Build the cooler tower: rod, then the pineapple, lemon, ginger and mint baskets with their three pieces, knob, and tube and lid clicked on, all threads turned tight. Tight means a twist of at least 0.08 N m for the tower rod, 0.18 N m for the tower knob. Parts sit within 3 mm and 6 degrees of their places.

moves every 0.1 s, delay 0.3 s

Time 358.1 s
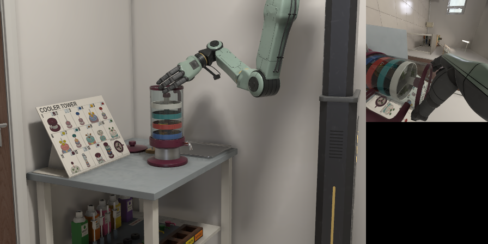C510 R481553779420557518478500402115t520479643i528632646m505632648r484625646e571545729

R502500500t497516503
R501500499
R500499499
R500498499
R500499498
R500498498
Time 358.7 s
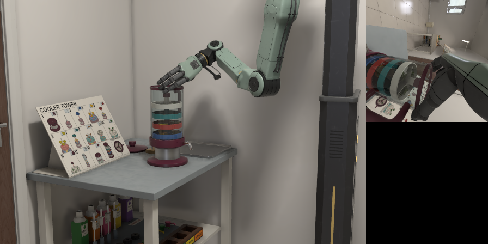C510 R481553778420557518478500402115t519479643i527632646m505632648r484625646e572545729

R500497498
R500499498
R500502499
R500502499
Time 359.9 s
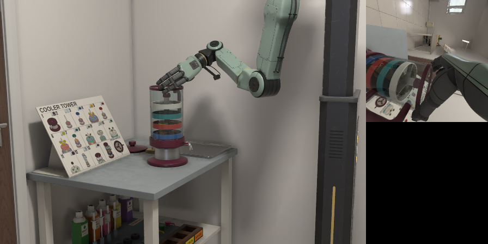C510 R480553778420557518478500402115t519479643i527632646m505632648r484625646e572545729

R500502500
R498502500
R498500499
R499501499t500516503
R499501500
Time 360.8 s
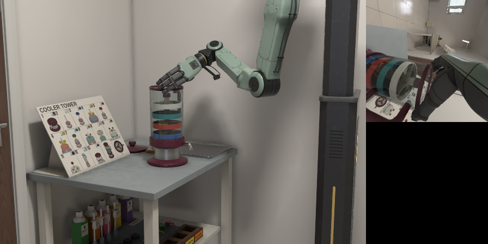C510 R480553778420557518478500402115t519479643i527632646m505632648r484625646e572545729

R497500501
R498500501
R498499502
R499499503
hold
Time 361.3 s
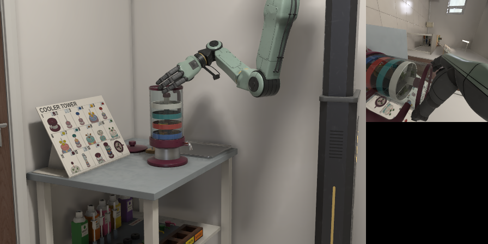C510 R480553778420557518478501402115t519479643i527632646m505632648r484625646e571545729

R501499502
R502499501
R501501500
hold
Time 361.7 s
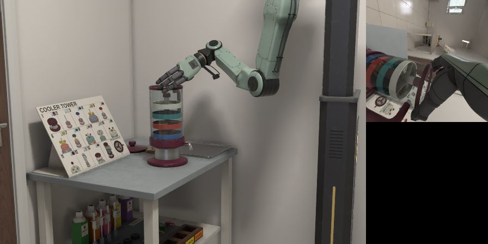C510 R480553779420557518478500402115t521479643i527632646m505631648r484625646e571545730

R500501499
R500501500
R500500501t496516503m502486502
R501499501
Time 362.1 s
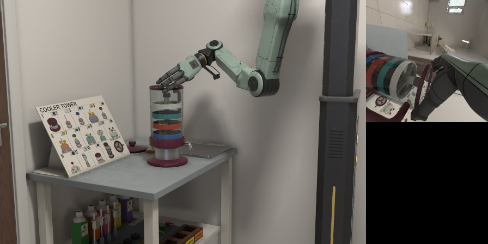C510 R480553779420557518478500402115t521479643i527632646m505631648r484625646e571545730

hold
R502499501
R503498500
R502500499
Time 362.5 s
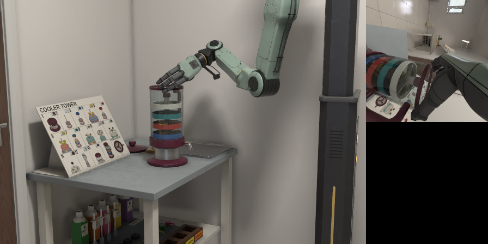C510 R480553779420557518478500402115t521479643i527632646m505632648r484625646e571545730

hold
R500501500
R500502500
hold
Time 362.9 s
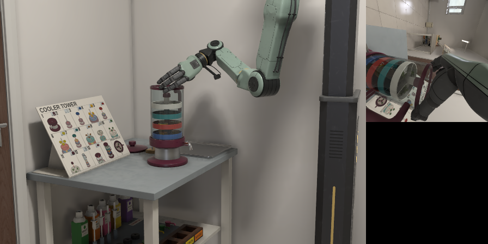C510 R481553779420557518478500402115t521479643i528632646m505632648r484625646e572545729

R501501502
hold
R502499500
R501500500
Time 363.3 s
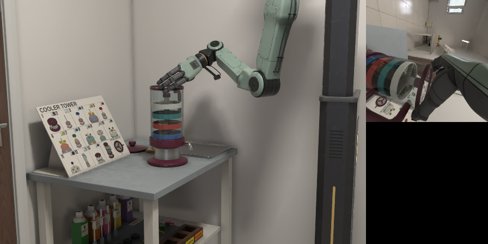C510 R481553779420557518478500402115t519479643i527632646m505632648r484625646e572545729

R499501502
R500501501
R500502501
R500503501
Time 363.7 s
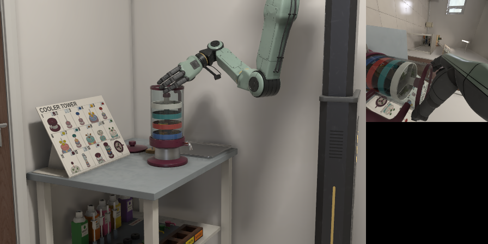C510 R481553779420557518478500402115t519479643i527632646m505632648r484625646e572545729

R500502500
R502501499
R501500501
R500501501
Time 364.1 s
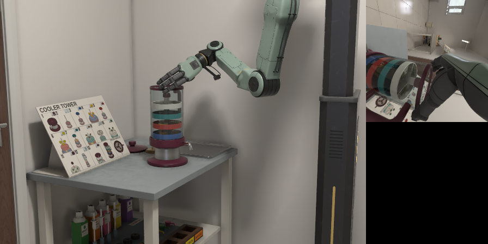C510 R481553779420557518478500402115t519479643i527632645m505632648r484625646e572545729

hold
R500502500
hold
hold
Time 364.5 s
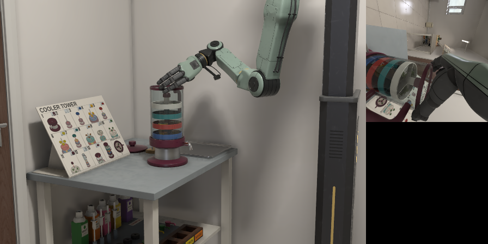C510 R481553779420557518478500402115t519479643i527632645m505632648r484625646e572545729

R501501499
hold
hold
hold
R500502499
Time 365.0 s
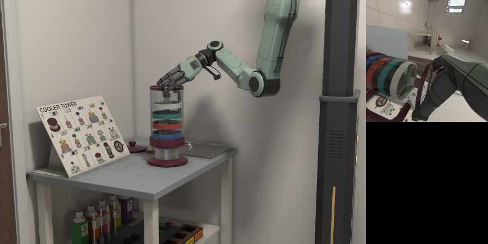C510 R481553778420557518478500402115t519479643i527632646m505632648r484625646e572545729

hold
R501501499
R500500498
R499500498
R500501499
R500502499
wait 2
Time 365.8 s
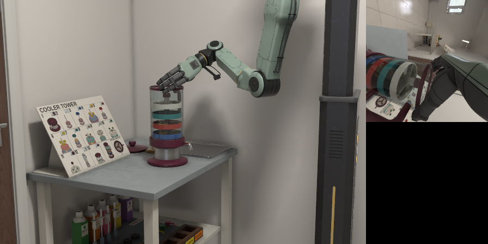C510 R481553778420557518478500402115t519479643i527632646m505632648r484625646e572545729

R499501498
Rt500516503i498478506
hold
R500501499
hold
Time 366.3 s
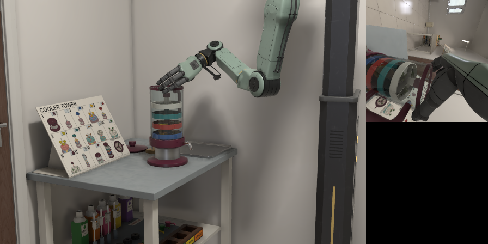C510 R481553778420557518478500402115t518479643i527632646m505632648r484625646e572545729

hold
R499501499
R498500498
R498500497
R497499497
R497499498
hold
R499499498
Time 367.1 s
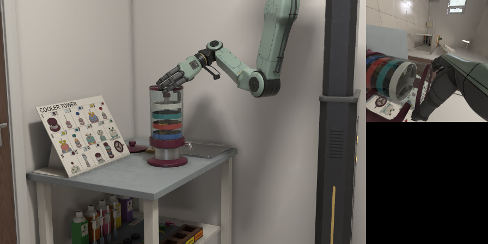C510 R480553778420557518478501402115t519479643i527632646m505632648r484625646e572545729

R499498499
R499499500
R499501499
hold
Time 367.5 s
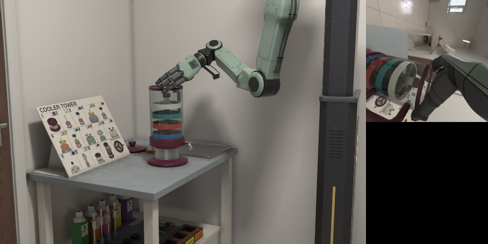C510 R480553778420557519478501402115t520479643i528631646m506631648r484625646e571545729

R500502500
hold
R498501500
R497500501
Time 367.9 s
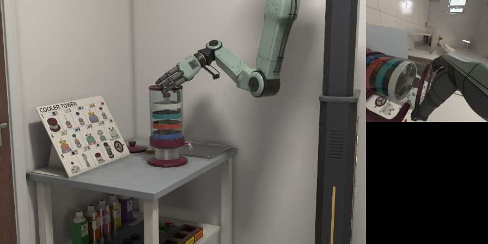C510 R480553778420557519478501402115t520479643i528632646m506631648r484625646e571545729

hold
hold
R499501500
R499503500
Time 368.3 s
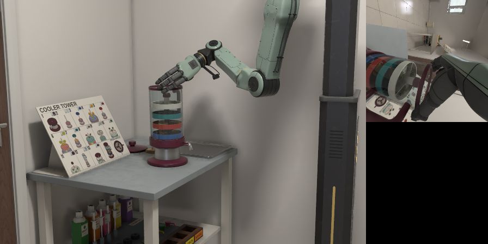C510 R479553778420557518478501402115t520479643i527632646m505631648r484625646e571545729

R499505500
R499507500
R498509500
R497510500
R497511500
Rt502523505i501484505m501490501
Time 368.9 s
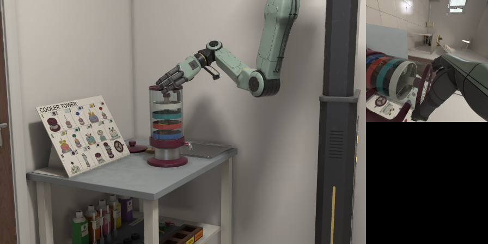C510 R480553778420557518478501402115t519479643i526632646m505631648r484625646e571545729

hold
hold
hold
R492510499
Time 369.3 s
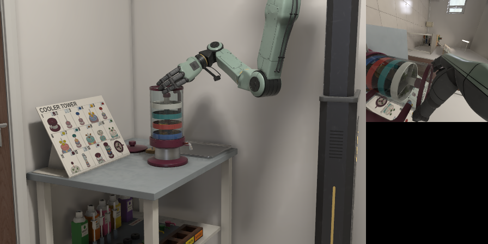C510 R481554778420557518478500402115t517479643i525632645m504632648r484625646e572545729

hold
Rt502516504i501488504m501493501
R491506498t501505501i500497501m500498500
R491502498t501500500i500501500m500501500
